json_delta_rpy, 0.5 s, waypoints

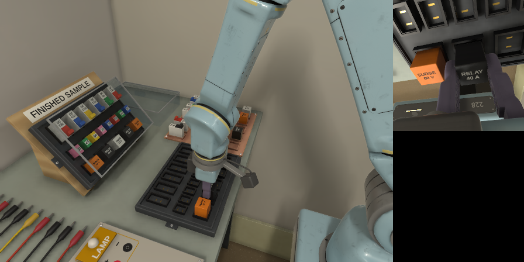R 388 -38 906, 0 1 -100, 3 -100 -1, 27. Base. Camera 265 350 1351, 30 -77 -57, -93 -37 1

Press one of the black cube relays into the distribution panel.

{"arm": {"position": {"x": 0.6, "y": 0.0, "z": -23.1}, "rotation": {"roll": -0.4, "pitch": -0.1, "yaw": 0.0}, "grip": 0.23}}
